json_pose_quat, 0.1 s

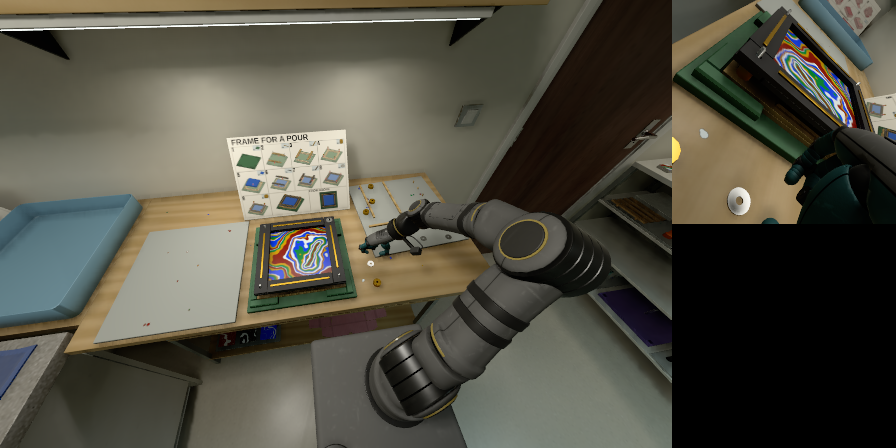R 402 -35 39, 0 0 -100, 27 96 0, 20, tips 13 17 91, 14 61 92, 5 37 62. Base. Head -9 49. Camera 17 146 652, 65 -10 -75, -15 -99 0
{"arm": {"position": [0.402, -0.035, 0.039], "rotation": [0.002, -0.136, -0.991, -0.001], "gripper": 0.020, "thumb": [0.013, 0.017, 0.091], "index": [0.014, 0.061, 0.092], "middle": [0.005, 0.037, 0.062]}, "base": [0.000, 0.000, 0.000], "head": [-0.150, 0.850]}

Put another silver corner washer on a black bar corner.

{"arm": {"position": [0.402, -0.036, 0.033], "rotation": [0.002, -0.135, -0.991, 0.001], "middle": [0.005, 0.037, 0.061]}, "head": [-0.149, 0.848]}
